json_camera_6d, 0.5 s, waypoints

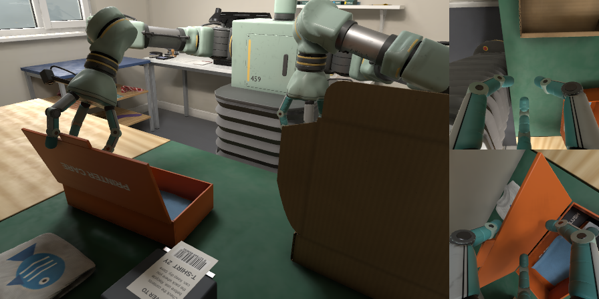R -285 -5 582, -27 96 -9, 38 19 91, 81, tips 0 -49 147, 42 24 147, -42 24 147. L 179 -34 703, -1 90 43, -10 42 -90, 41, tips 0 28 146, 25 -14 146, -25 -14 146. Camera 431, 1 -90 -43
{"right": {"position": [-0.285, -0.005, 0.582], "rotation": [-0.887, -0.207, 0.413, 0.377, 0.191, 0.906], "gripper": 0.081, "thumb": [0.000, -0.049, 0.147], "index": [0.042, 0.024, 0.147], "middle": [-0.042, 0.024, 0.147]}, "left": {"position": [0.179, -0.034, 0.703], "rotation": [0.995, 0.051, -0.086, -0.099, 0.425, -0.900], "gripper": 0.041, "thumb": [0.000, 0.028, 0.146], "index": [0.025, -0.014, 0.146], "middle": [-0.025, -0.014, 0.146]}}

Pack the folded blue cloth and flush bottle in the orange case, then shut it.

{"right": {"position": [-0.246, -0.026, 0.654], "rotation": [-0.886, -0.206, 0.415, 0.379, 0.192, 0.905], "gripper": 0.080, "thumb": [0.000, -0.047, 0.147], "index": [0.042, 0.024, 0.147], "middle": [-0.043, 0.024, 0.147]}, "left": {"position": [0.179, -0.034, 0.703], "rotation": [0.995, 0.052, -0.085, -0.099, 0.425, -0.900], "gripper": 0.041, "thumb": [0.000, 0.028, 0.146], "index": [0.025, -0.014, 0.146], "middle": [-0.025, -0.014, 0.146]}}
